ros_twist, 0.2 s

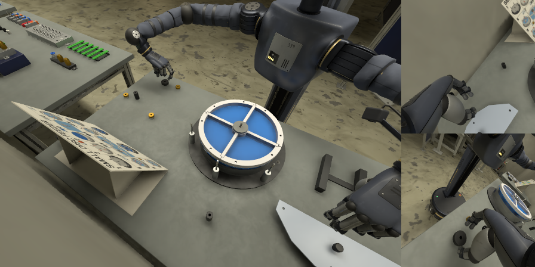R 456 -417 56, 0 0 -100, -60 80 0, 50, tips 15 15 124, 24 80 125, 6 79 125, -10 40 66, -22 39 60. L 520 450 243, 0 0 -100, -100 -1 0, 24, tips 15 -27 125, 24 -66 126, 6 -66 125, -10 -40 66, -22 -39 60. Base. Camera 812 346 641, -38 -47 -80, -79 61 1

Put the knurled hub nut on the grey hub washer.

right_twist: {linear: {x: 0.001, y: -0.001, z: -0.033}, angular: {x: 0.00, y: 0.00, z: 0.00}}
right_gripper: {position: 0.050}
right_thumb: {thumb_x: 0.000, thumb_y: 0.000, thumb_z: 0.000}
right_index: {index_x: 0.000, index_y: 0.000, index_z: 0.000}
right_middle: {middle_x: 0.000, middle_y: 0.000, middle_z: 0.000}
right_ring: {ring_x: 0.000, ring_y: 0.000, ring_z: 0.000}
right_little: {little_x: 0.000, little_y: 0.000, little_z: 0.000}
left_twist: {linear: {x: 0.000, y: 0.000, z: 0.000}, angular: {x: 0.00, y: 0.00, z: 0.00}}
left_gripper: {position: 0.024}
left_thumb: {thumb_x: 0.000, thumb_y: 0.000, thumb_z: 0.000}
left_index: {index_x: 0.000, index_y: 0.000, index_z: 0.000}
left_middle: {middle_x: 0.000, middle_y: 0.000, middle_z: 0.000}
left_ring: {ring_x: 0.000, ring_y: 0.000, ring_z: 0.000}
left_little: {little_x: 0.000, little_y: 0.000, little_z: 0.000}
cmd_vel: {linear: {x: 0.000, y: 0.000}, angular: {z: 0.00}}
